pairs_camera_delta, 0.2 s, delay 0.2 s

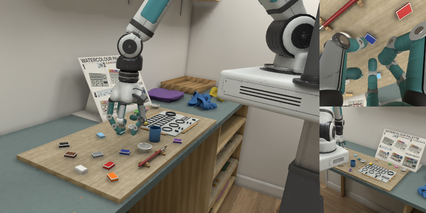R -107 68 844, -10 96 26, -91 -19 38, 28, tips 0 -29 147, 26 -8 108, 11 15 146, -11 15 146, -26 -8 109. Base. Camera 406, 9 -96 -27

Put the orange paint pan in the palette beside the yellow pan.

position x=-12 y=+23 z=-89 rotation rx=-2.4 ry=+28.9 rz=+7.6 grip=+1 thumb thumb_x=+0 thumb_y=+0 thumb_z=+0 index index_x=+0 index_y=+0 index_z=+0 middle middle_x=+0 middle_y=+1 middle_z=+0 ring ring_x=+0 ring_y=+0 ring_z=+0 little little_x=+0 little_y=+0 little_z=+0 | base forward=+0 left=+0 turn_left=+0.0
